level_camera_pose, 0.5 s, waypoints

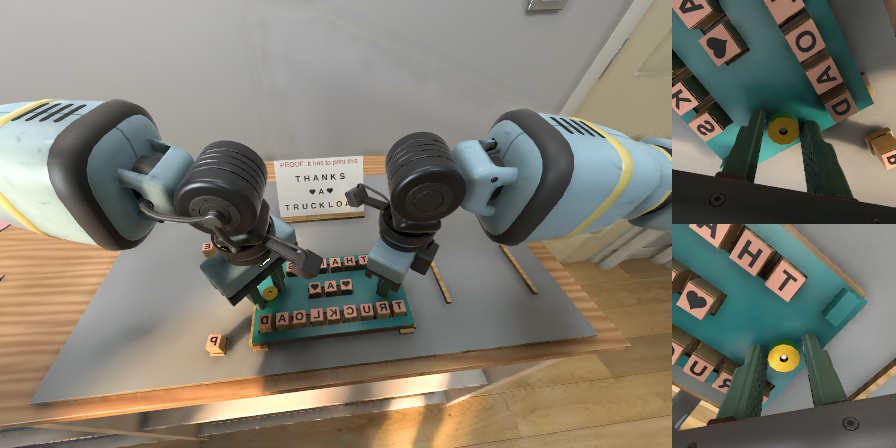R 87 359 205, 0 100 0, 54 0 84, 31. L -107 358 185, 0 100 -1, -63 -1 -78, 31. Base. Head 0 47. Camera 1223, 0 73 68, 100 0 0
R522590301500600500554500584031 L473589296500600499437499422031 B500500500 E500500

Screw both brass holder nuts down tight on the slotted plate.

R522590301500600500447500585031 L473589296500600499543500410031
